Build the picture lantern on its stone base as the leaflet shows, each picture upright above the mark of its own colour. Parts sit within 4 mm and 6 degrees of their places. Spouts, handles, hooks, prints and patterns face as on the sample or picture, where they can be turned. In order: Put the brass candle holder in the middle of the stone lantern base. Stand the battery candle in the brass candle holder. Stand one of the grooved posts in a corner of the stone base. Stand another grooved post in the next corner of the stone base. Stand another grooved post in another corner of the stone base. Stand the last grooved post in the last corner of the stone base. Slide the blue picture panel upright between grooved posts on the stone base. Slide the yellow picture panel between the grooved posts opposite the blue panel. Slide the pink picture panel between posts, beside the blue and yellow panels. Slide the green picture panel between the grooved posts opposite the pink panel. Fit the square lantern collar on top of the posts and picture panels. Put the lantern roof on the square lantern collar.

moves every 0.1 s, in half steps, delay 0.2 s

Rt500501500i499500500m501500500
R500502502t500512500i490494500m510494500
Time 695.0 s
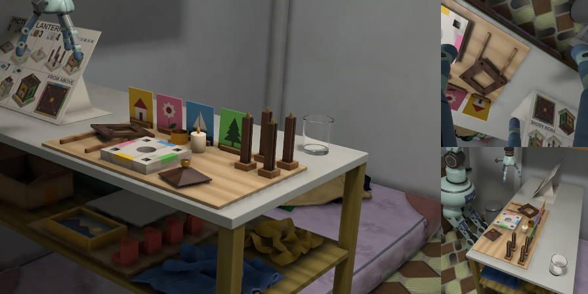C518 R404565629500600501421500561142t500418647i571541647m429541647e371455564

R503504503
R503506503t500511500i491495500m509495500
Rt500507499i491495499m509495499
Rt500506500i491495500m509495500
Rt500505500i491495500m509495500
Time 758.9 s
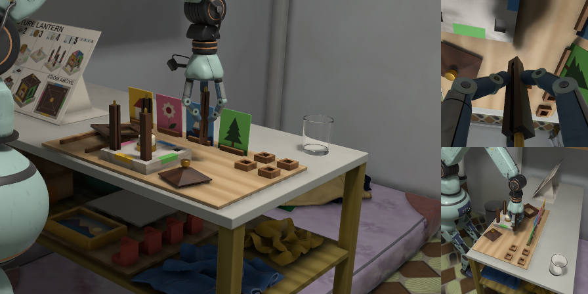C518 R494597614503600498589499545017t500486646i515508646m484510646e444478571

R468500503500538500500
R470498503502536500500
R471500501501538498500i487496494
R473502500500538498500
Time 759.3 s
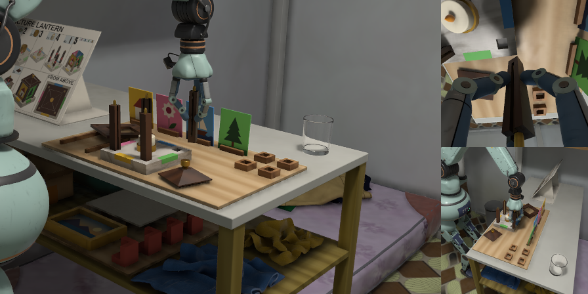C518 R487597615503600497598498518017t500486646i515508646m484510646e441475571

R476502502500538500500
R480504503500536500500
R480512501500524500500t500506497i491498496m510494495
R480518501500512500500
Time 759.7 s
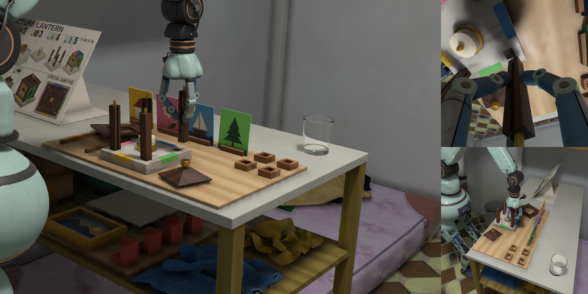C518 R482598615503600497599497490017t500486646i514509646m484510646e438474571

R488512501i491497497
Rm511494495
hold
hold
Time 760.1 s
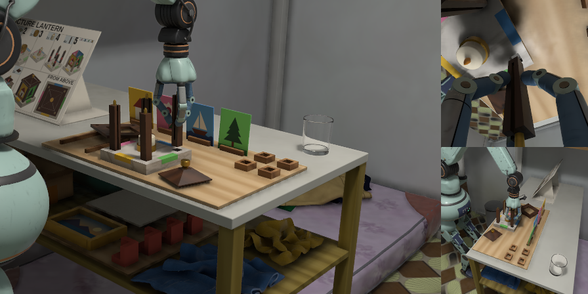C518 R479600615503600497599497484018t500485646i515509646m483510646e438474572

R500508500503504497500
R502514501505506497500
R502514501504504499500
R500512500
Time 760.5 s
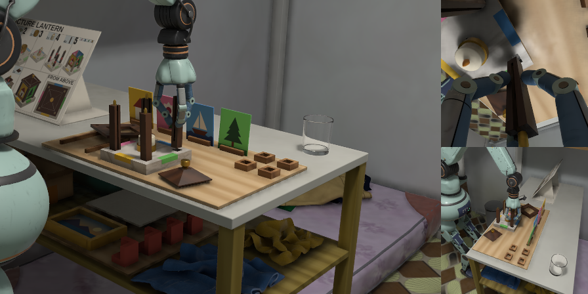C518 R479602615504600498598496482018t500486646i515509647m484510646e438475572

R500512500
R500510500
R500508500i490496495m512493494
Rt499507497i489495494m513492493
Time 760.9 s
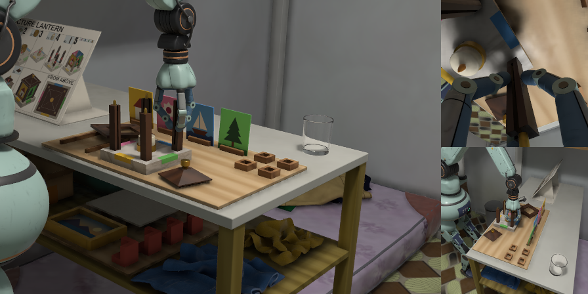C518 R479604615504600499598496481018t500486646i515509646m484511646e439476573

Rt499508497i487495494m514491493
Ri487494494
Rt499509496
R498504499t499509496
Rt499507497i490496496m511494495
R498504499t500502499i497499498m504498498
Rt500499500i501501500m499500500
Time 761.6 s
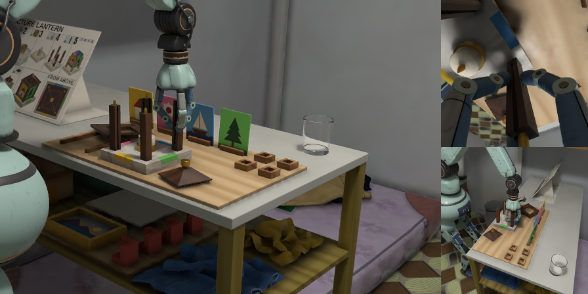C518 R479604615504600499598496481017t500486646i514509646m484510646e439476573

Rt500497500i503502500m497501500
Rt500495500i504502500m496502500
Rt500490500i506503500m494503500
Rt500492500i504502500
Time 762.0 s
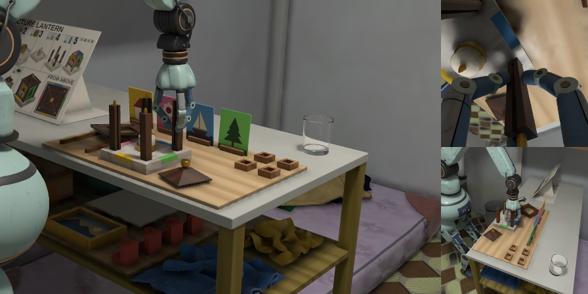C518 R479604615504600499598496481022t500484646i516510646m482511646e439476573

Rt500495500m499500500
hold
hold
R504480499m501499501
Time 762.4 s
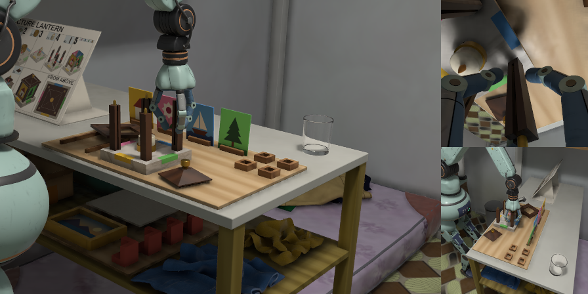C518 R479604615504600499598496481034t500475646i521513646m478513646e439476573

R506458501
R504436501
R502424500t500504500i497498500m504497500
R500432500m505497500
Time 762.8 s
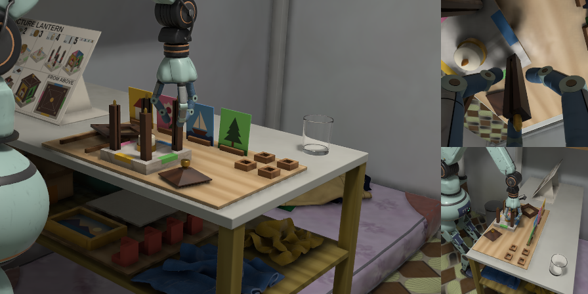C518 R480596615504600499598496481033t500475646i521513646m478512647e437472570

R500450500m505497500
R500476500t500504501i497498501m505497500
Rt500504501i497498501m505497500
R502504501t500504500i496497500m505497499
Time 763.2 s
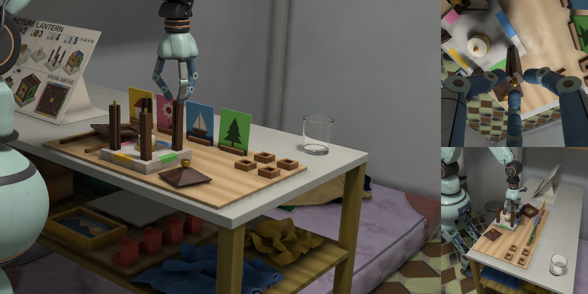C518 R480585615504600499598496481024t500479646i518511646m483509647e433467565

R500508502t500506500i495497500m505497500
R500512500t500506500i495497500m505497500
R500514500t500505500i495497500m504498500
R500518498t500500499i495497500m500500499
